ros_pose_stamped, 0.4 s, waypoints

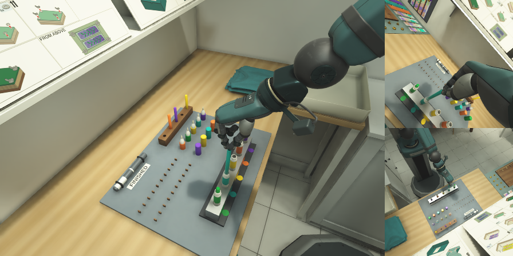R 538 121 1012, 4 1 -100, 98 22 4, 0, tips 15 41 124, 16 52 126, 7 44 74. Camera 434 451 1383, 38 -62 -68, -87 -49 -4
pose: {position: {x: 0.5384, y: 0.1207, z: 1.0121}, orientation: {x: 0.626, y: 0.780, z: 0.017, w: 0.014}}
gripper: {position: 0.0000}
thumb: {thumb_x: 0.0152, thumb_y: 0.0414, thumb_z: 0.1243}
index: {index_x: 0.0165, index_y: 0.0524, index_z: 0.1256}
middle: {middle_x: 0.0066, middle_y: 0.0436, middle_z: 0.0736}

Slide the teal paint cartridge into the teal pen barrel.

pose: {position: {x: 0.5376, y: 0.1203, z: 0.9958}, orientation: {x: 0.626, y: 0.780, z: 0.017, w: 0.014}}
gripper: {position: 0.0001}
thumb: {thumb_x: 0.0157, thumb_y: 0.0478, thumb_z: 0.1227}
index: {index_x: 0.0174, index_y: 0.0467, index_z: 0.1239}
middle: {middle_x: 0.0066, middle_y: 0.0436, middle_z: 0.0693}
